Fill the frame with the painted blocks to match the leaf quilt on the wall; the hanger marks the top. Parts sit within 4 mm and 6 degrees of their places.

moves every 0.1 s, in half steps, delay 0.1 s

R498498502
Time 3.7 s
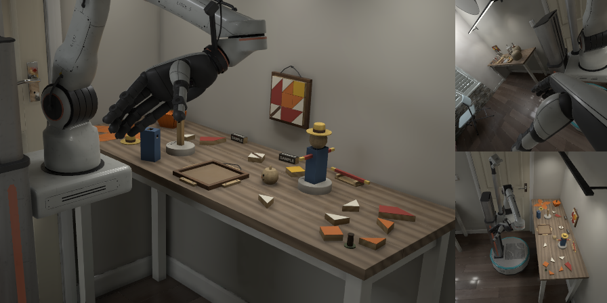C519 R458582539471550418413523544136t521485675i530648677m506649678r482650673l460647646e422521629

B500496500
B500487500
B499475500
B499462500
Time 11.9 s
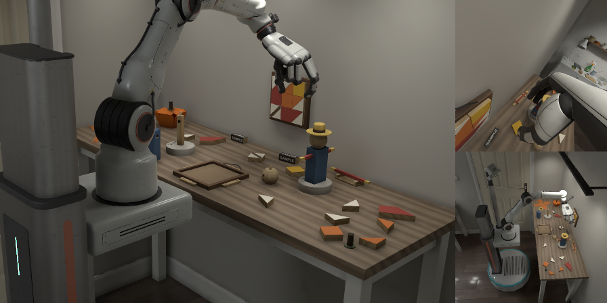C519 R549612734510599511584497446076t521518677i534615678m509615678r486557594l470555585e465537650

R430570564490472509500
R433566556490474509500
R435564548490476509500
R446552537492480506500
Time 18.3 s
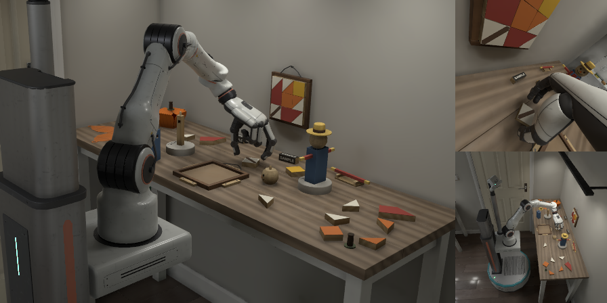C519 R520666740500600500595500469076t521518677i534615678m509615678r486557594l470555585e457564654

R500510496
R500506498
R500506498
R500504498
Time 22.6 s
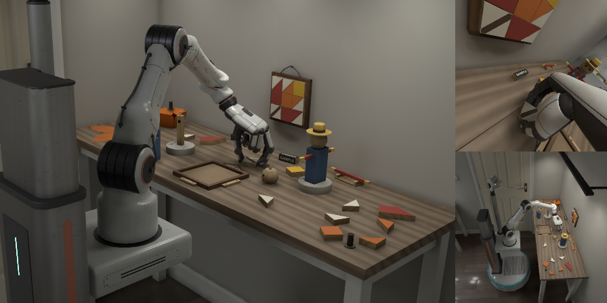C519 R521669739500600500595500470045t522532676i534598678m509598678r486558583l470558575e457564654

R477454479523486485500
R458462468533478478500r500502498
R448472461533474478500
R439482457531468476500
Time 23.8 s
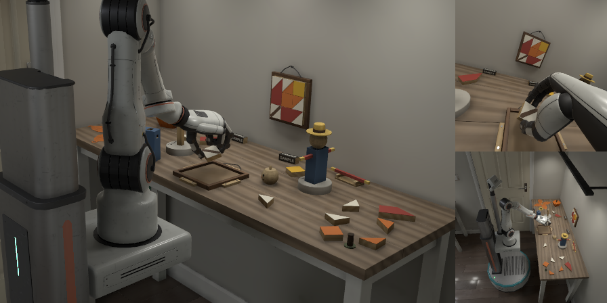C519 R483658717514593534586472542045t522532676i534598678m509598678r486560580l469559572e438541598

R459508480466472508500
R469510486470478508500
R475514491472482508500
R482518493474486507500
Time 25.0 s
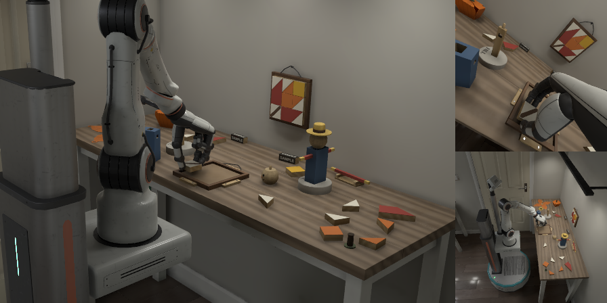C519 R471666710500600501573500568045t522532676i534598678m509598678r486560580l469559572e439541600

R498506500
R500508500
R500508498
R498504498
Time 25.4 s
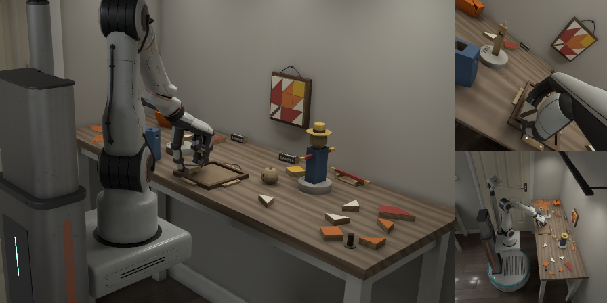C519 R470668710500600501573500568045t522532676i534598678m509598678r486560580l469559572e439542602

R494500498
R492500498
hold
hold
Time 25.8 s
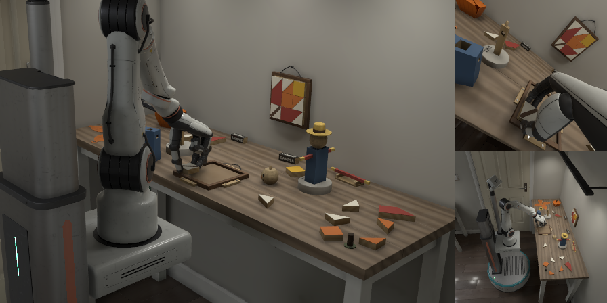C519 R469668710500600501573500568045t522532676i534598678m509598678r486560580l469559572e439542602

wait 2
Rt502509499i499495499r500501499
Rt501503500i500498500m500498500
Rt500499500i500501500m500501500r500499500
Rm500502500r500499500
Rt499499500i500502500m500502500
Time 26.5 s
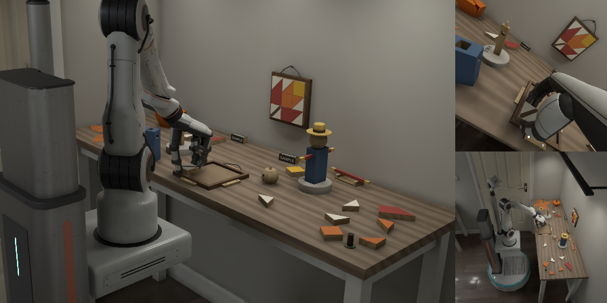C519 R469668710500600501573500568047t522530677i534599678m509599678r486560580l469559572e439542602

Rt500498500i500503500m500503500
Rt500496500i500504500m500504500
Ri500505500m500505500r500500502l500499502
Rt500499500r500499505
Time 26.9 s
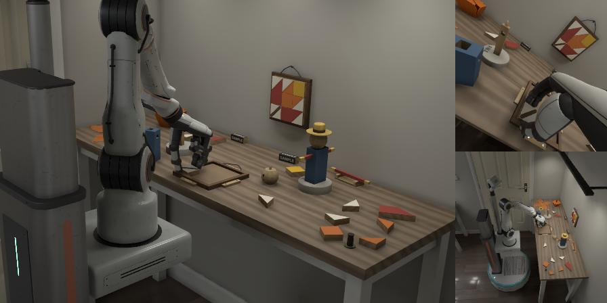C519 R469668710500600501573500568054t522528677i534603678m509603678r486559580l469559572e439542602

Rl501497507
R502496500t500501500r500498509l501498505
R502478500502500500500
R504456500504502500500r499499506l501498504
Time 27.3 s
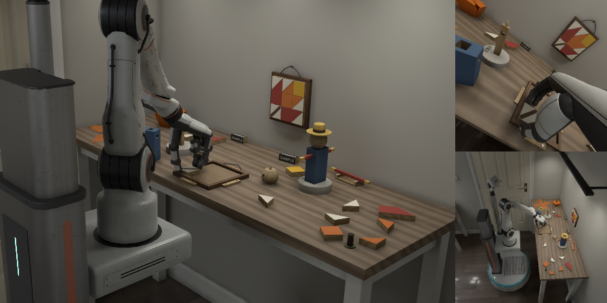C519 R469667710500600501573499568057t522527677i534605679m510605678r486557588l469556579e439541601

R519446511516504495500i500499500l501498504
R536450526528506490500t499499500i500501500m499501500r500500503
R548460533531508490500t499497500i500503500m499503500l500500502
R552472537531508490500l500501502
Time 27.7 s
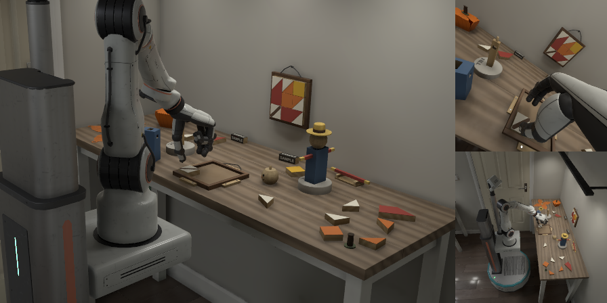C519 R475656715505599515575487564057t522527677i534605679m509606678r486557593l470554583e438541595

R558480537530510490500t500498500
R562484539528512490500
R578484538527514488500
R594488539525516489500
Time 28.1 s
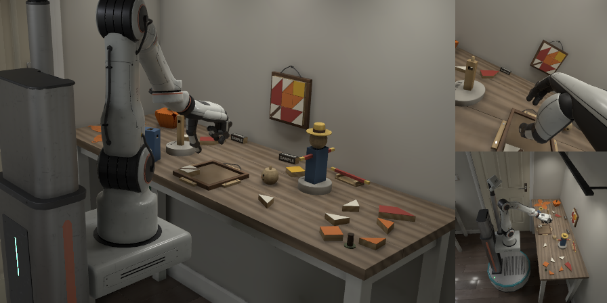C519 R489652725513593534578469554062t521525677i534608679m509608678r486557593l470555584e439542602

R606490534520516491500
R614494526512518493500
R621496511504520498500
R622500499494520502500
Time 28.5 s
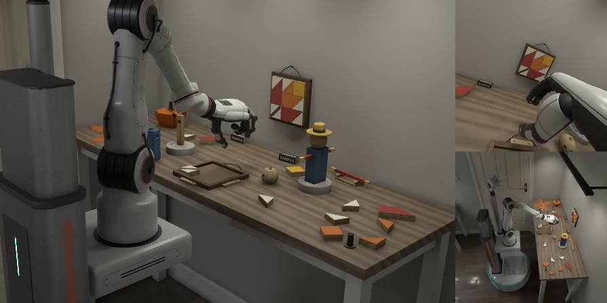C519 R513650732522588542582460540062t521525677i534608679m509608678r486557593l470555584e445543614

R610502490486518505500
R593504485482514507500
R581506481480512509500
R571508480481512511500
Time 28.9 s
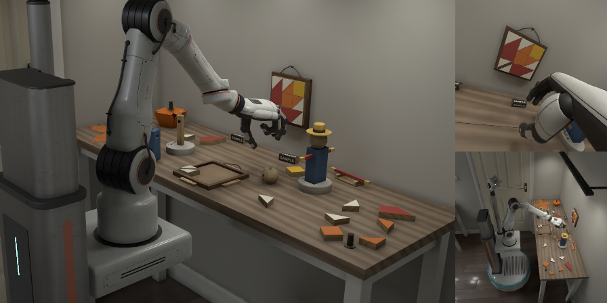C519 R535651729521593530589469535062t521525677i534608679m509608678r486557593l470555584e452546621

R565510478481510513500
R561512475481510513500
R557516475481508515500
R551522477481506517500
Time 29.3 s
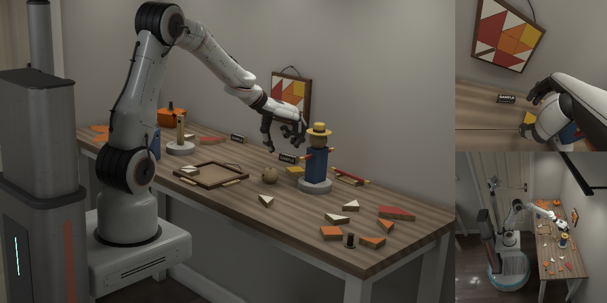C519 R548654724512598514594484531062t521525677i534608679m509608678r486557593l470555584e460549627

R543528480481506515500
R527532484485504511500
R514524491490500507500
R506510496496500502500
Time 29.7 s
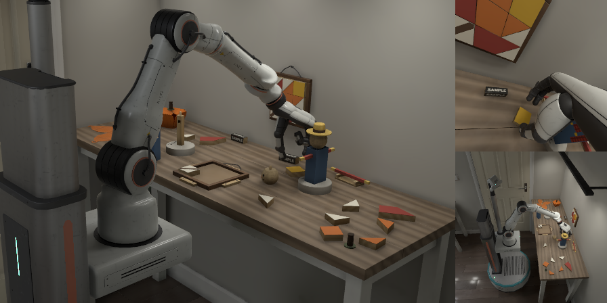C519 R556661720501600501596499529062t521525677i534608679m509608678r486557593l470555584e467553633

hold
hold
R500498498
R502504498
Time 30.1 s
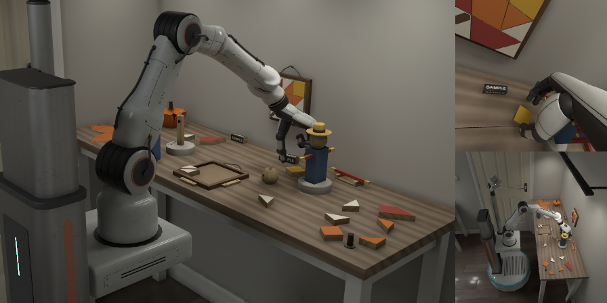C519 R556662720500600500596500529062t521525677i534608679m509608678r486557593l470555584e467554633

R502516498
R500528498500498500500
R500536496
R500532498t500506500i500493499m500493499
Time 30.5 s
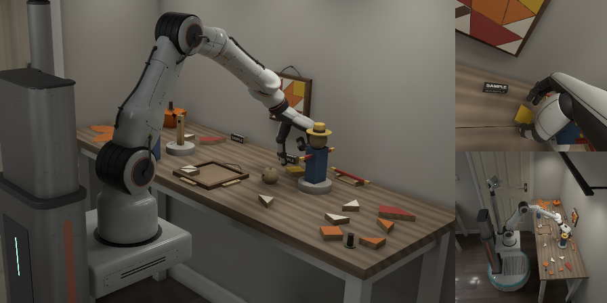C519 R556666720500600500595500530062t521525677i534608679m509608678r486557593l470555584e469555634

R498524498t500512500i500487499m500488499
R498512498t500512500i500487500m500487500
Rt500501500i499500500m500499500
Rt501504498i499500499m500500499r500500498l500501499
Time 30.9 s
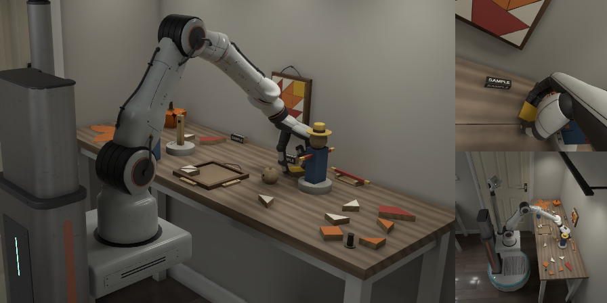C519 R557671720500600500595500530046t521532677i534599679m509599679r486557593l470555584e469556635

Rt501509498i499499499m500499498r500500496l501501496
Rt501510498i500496499m500497498r500500496
Rt500510499i500494500m500495499r500500496l501501496
Ri499494499r500500496l501501496
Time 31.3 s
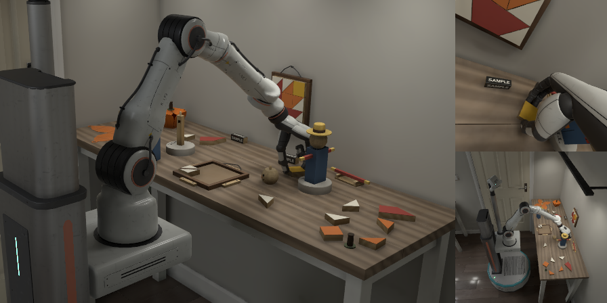C519 R556671720500600500595500530046t522534676i534600678m509600677r486557590l470556581e469556635

R500486500i499494499m500494499r500500496
R500464500r500501496l500501497
R488446509506494494500t501510498r499501496l500501497
R467442526515484485500
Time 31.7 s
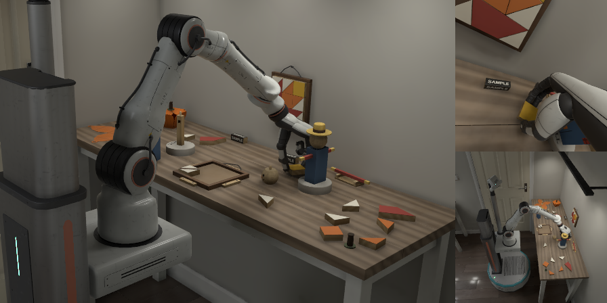C519 R556666720501600501595499530045t521533677i533599678m509599678r486557585l470558577e467554633

R438454530519476483500r499501496l500501497
R407470517515468485500
R388488496508468492500
R384498474498472500500r500502499l500501499
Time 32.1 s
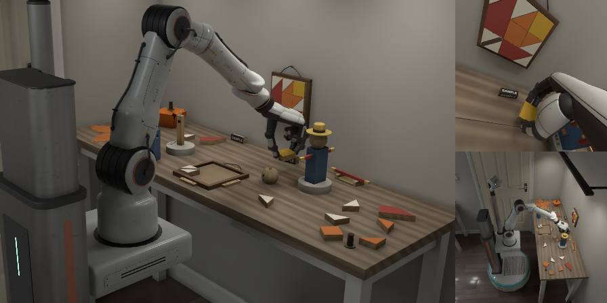C519 R542657725512598513586484547045t521533677i533599678m509599678r486558581l469559573e456547623

R388506460492476506500
R395512452488478509500
R399518448487480511500r500502499
R413522451487486511500
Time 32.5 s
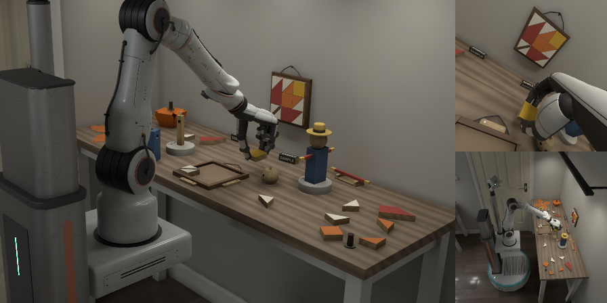C519 R518659717508599509577488563045t521533677i533599678m509599678r486560580l469560573e446543611

R430528458487490511500
R454530473489492511500
R473526483490494509500
R490514493
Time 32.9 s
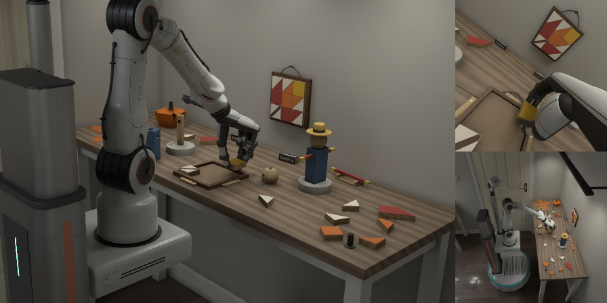C519 R504664709501600502573498569045t521533677i533599678m509599678r486561579l469560573e443542607

hold
hold
hold
hold
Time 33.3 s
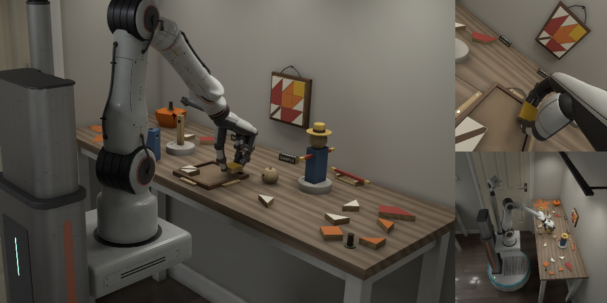C519 R504665709500600500572500569045t521533677i533599678m509599678r486561579l469560573e443542608

hold
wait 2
R500500498
R502504498500502500500
R502506498
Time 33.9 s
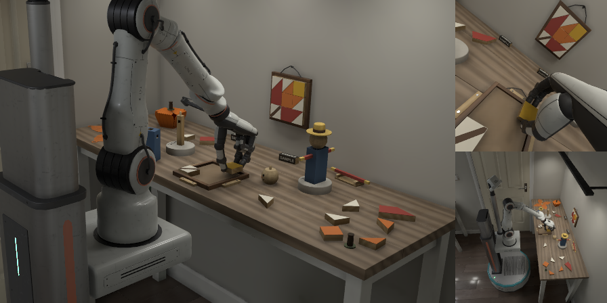C519 R504666709500600500572500569045t521533677i533599678m509599678r486561579l469560573e444542608

R502508498
R500508498
R500508498
R502504498
